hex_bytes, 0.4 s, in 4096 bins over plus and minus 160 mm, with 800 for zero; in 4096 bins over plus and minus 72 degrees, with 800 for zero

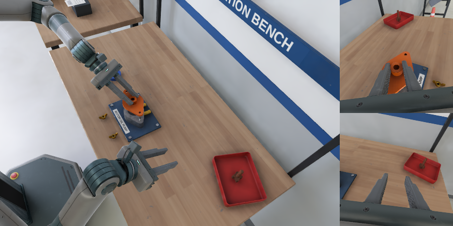R 50 723 323, 67 58 47, 58 0 -82, 46. L -94 782 608, 72 57 -39, -47 0 -88, 31. Camera 910, 6 82 57, 100 -8 0

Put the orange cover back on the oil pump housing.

800800800800800800A3E796806843800800800FDE
